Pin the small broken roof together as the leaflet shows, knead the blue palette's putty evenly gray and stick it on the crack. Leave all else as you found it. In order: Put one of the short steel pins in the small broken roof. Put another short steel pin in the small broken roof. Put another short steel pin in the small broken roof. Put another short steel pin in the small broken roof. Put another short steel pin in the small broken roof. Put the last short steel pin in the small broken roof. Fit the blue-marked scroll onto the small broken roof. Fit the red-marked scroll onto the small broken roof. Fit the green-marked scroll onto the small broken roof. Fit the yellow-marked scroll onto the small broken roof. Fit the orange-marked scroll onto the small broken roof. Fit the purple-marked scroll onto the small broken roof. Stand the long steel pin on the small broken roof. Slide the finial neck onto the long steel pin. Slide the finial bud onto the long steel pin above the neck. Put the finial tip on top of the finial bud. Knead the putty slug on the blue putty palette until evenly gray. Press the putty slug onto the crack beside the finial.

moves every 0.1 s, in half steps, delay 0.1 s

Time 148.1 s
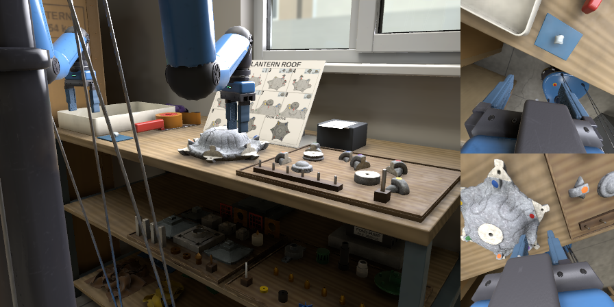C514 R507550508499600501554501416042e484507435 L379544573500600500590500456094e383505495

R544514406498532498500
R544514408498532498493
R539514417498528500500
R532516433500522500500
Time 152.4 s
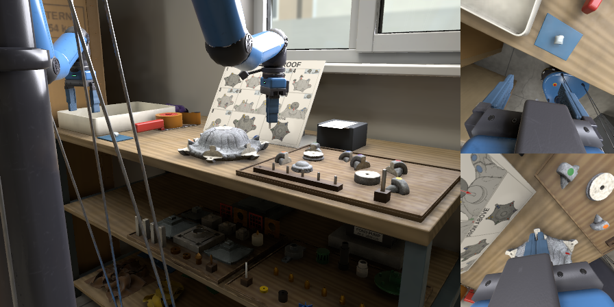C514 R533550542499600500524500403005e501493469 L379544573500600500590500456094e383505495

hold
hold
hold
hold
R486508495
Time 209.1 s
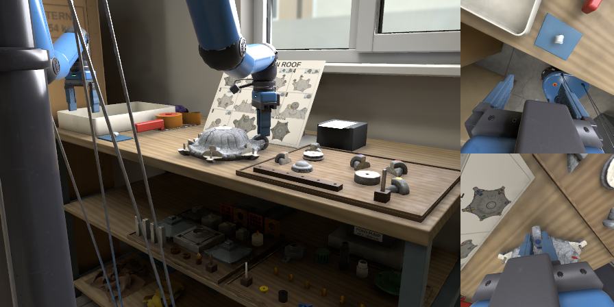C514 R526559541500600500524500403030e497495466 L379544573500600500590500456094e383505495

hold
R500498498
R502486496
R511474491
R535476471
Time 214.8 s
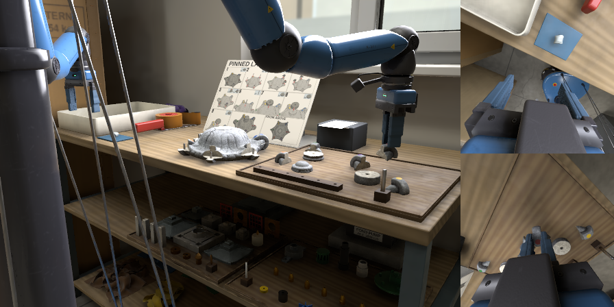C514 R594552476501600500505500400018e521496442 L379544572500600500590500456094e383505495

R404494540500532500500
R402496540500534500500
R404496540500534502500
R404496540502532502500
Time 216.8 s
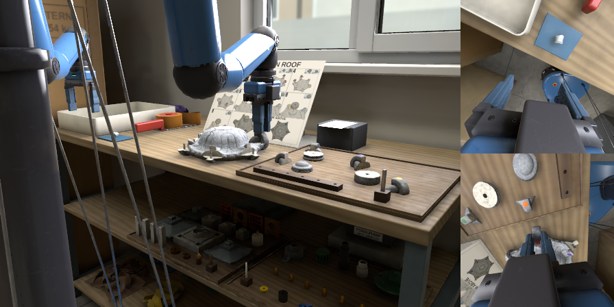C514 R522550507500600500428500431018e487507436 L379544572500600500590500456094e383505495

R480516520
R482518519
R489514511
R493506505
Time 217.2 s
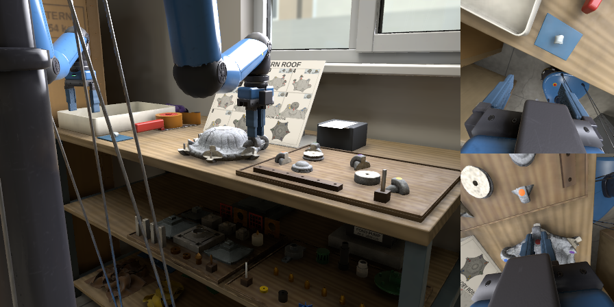C514 R518554511500600500428500431018e487506438 L379544573500600500590500456094e383505495

R496506502
R500510500
R500514500
R500516500
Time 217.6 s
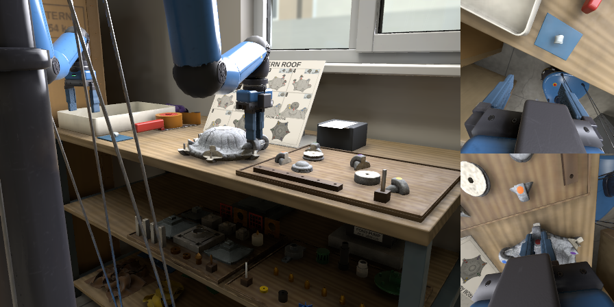C514 R517556511500600500428500431018e487506438 L379544572500600500590500456094e383505495

R500516500
R500516500
hold
hold
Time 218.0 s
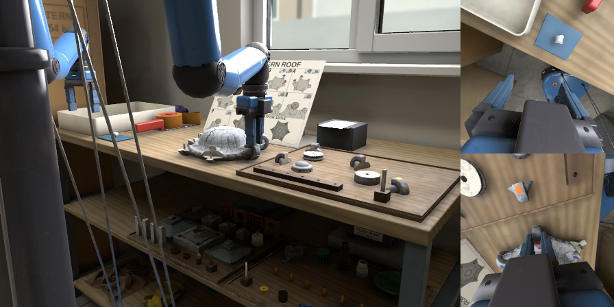C514 R517559512500600500428500431018e487507438 L379544572500600500590500456094e383505495

R500502500
hold
hold
R500500500
R500498500500502500512
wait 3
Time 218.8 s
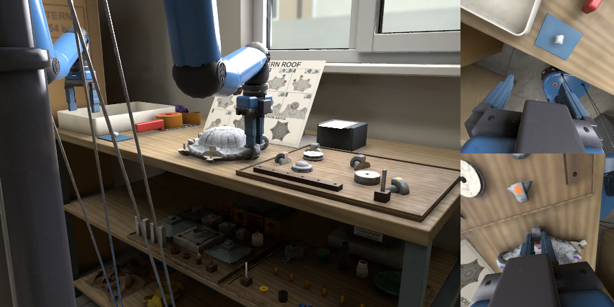C514 R517559512500600500427500431018e487507438 L379544573500600500590500456094e383505495

hold
hold
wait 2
R504484500500494500500
R512472503500486500503
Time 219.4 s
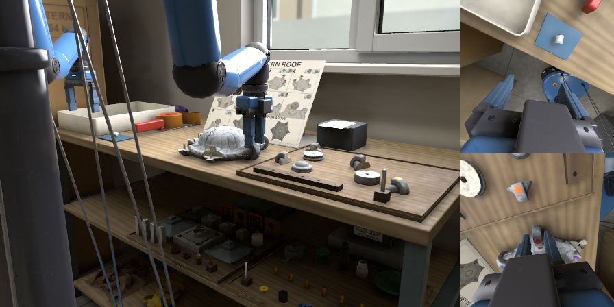C514 R517559512500600500427500431030e487507438 L379544573500600500590500456094e383505495

R529476513500468500500
R548488520500446500505
R558496523500436500500
R560498523500434500500
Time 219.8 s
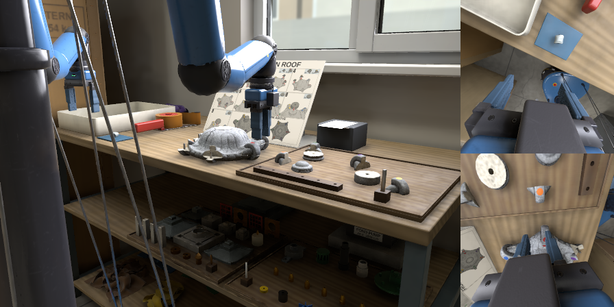C514 R524555514500600500447500415035e490505442 L379544572500600500590500456094e383505495

R558498523500434500500
R558496521500434498505
R558496521500434498500
R558498523500434500500
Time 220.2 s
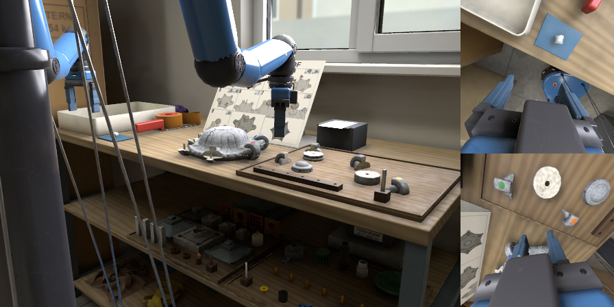C514 R537554519500600500495500400040e497502451 L379544573500600500590500456094e383505495

R558498523500434500500
R558498523500434500504
R558496523500434500500
R558496523500434500500
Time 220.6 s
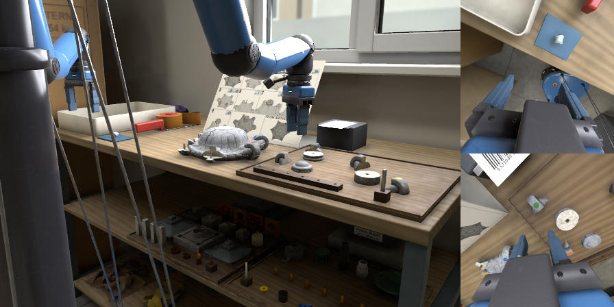C514 R550554524500600500544500410044e505497459 L379544573500600500590500456094e383505495

R554500523502438498500
R549502518502444498500
R533512511500462500500
R516520505500482500503
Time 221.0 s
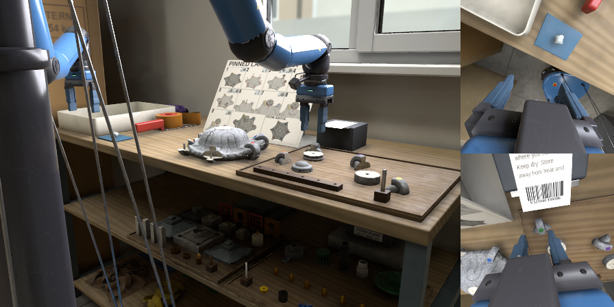C514 R562554529500600500581500441044e514490466 L379544573500600500590500456094e383505495

R504516502
R500504500
hold
hold
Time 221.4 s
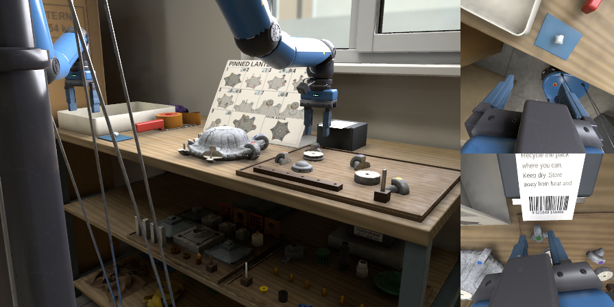C514 R565557530500600500585500447046e516488468 L379544573500600500590500456094e383505495

hold
R500500500
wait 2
R498512496500500500495
R495524492500502500500
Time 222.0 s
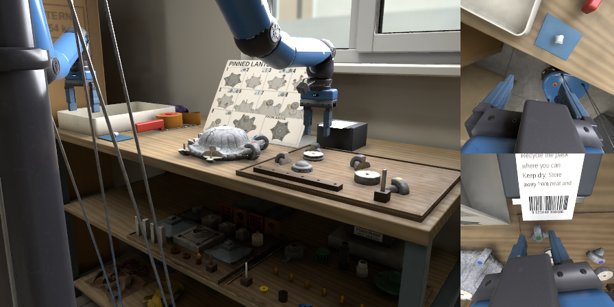C514 R565557530500600500585500447047e516488468 L379544573500600500590500456094e383505495

R497528492
R498526496500502500495
R500516498
R498504498500500500495
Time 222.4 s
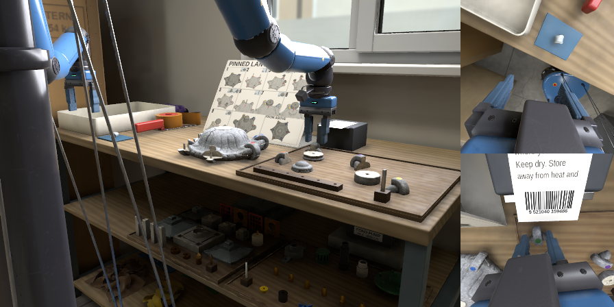C514 R564563529500600500584500446036e516488467 L379544572500600500590500456094e383505495

hold
R500498500500500500495
hold
R500500500500500500495
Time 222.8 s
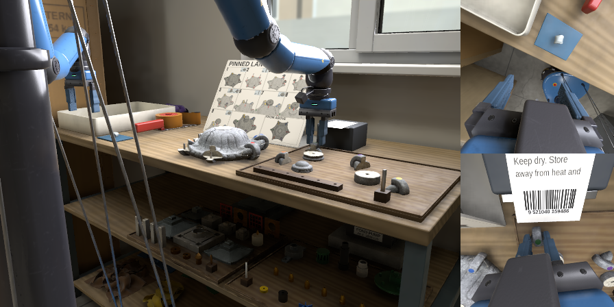C514 R564564529500600500584500446026e515489467 L379544572500600500590500456094e383505495

hold
R500502500500500500495
hold
R500502500500500500495
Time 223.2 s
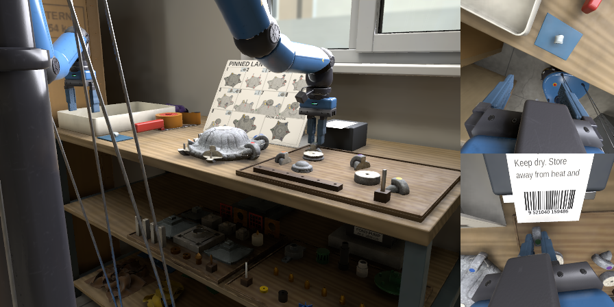C514 R564563529500600500584500446018e516488467 L379544572500600500590500456094e383505495

hold
R500502500500500500495
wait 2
R500486500500500500490
R496470502500498500500
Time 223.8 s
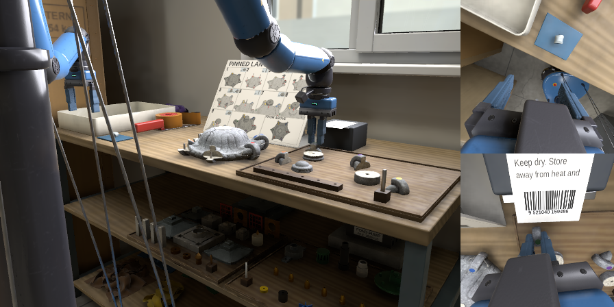C514 R564563529500600500584500446018e516488467 L379544572500600500590500456094e383505495

R479460506500492500500
R457460514500482500500
R430466524500472500500
R409474530500464500500
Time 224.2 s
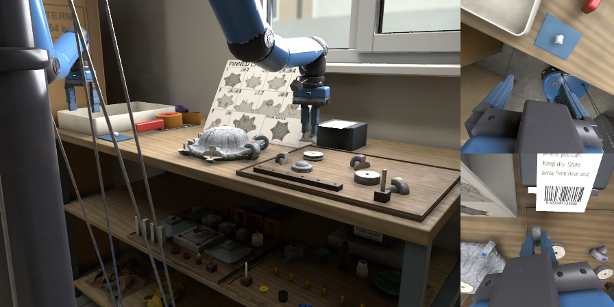C514 R557555531500600500589500455018e512491466 L379544572500600500590500456094e383505495

R403476534500460500500
R403478534500460500500
R403480532500462502500
R403480532500462502500
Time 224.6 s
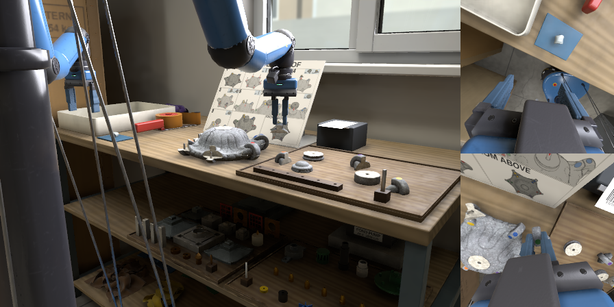C514 R533549539500600500599500487018e500495466 L379544573500600500590500456094e383505495

R403478534500460500500
R403480534500460500500
R403484534500460502500
R403490534500460502500
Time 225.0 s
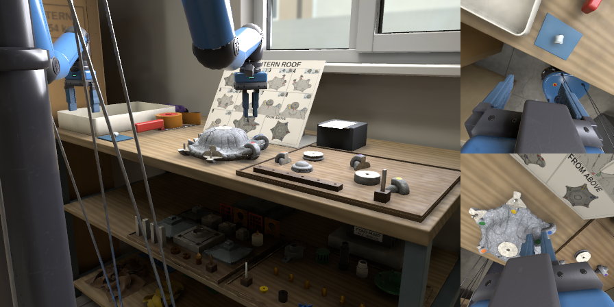C514 R514545546501600500599499514018e494495469 L379544572500600500590500456094e383505495

R401496533500460500500
R401502533500460500500
R403508534500460502500
R403512534502460502500
